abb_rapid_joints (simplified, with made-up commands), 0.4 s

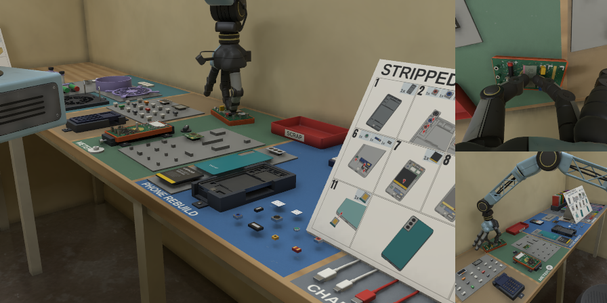R joints -1 63 7 64 -8 54 -45, 915 68 44, 0 -1 -100, 58 82 -1, 4, tips 0 -15 177, 30 126 156, 0 12 179, -30 125 157. Torso joints 509. Camera -325 -747 390, 79 53 -32, 55 -83 -2
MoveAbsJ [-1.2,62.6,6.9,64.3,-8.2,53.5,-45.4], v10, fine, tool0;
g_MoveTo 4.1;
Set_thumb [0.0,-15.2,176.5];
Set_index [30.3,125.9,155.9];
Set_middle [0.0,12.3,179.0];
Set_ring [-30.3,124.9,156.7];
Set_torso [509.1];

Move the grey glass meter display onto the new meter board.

MoveAbsJ [-1.2,62.8,6.8,64.3,-8.3,53.3,-45.4], v10, fine, tool0;
g_MoveTo 0.0;
Set_thumb [0.0,9.7,163.6];
Set_index [30.3,125.6,156.4];
Set_middle [0.0,-23.6,157.0];
Set_ring [-30.3,124.9,156.6];
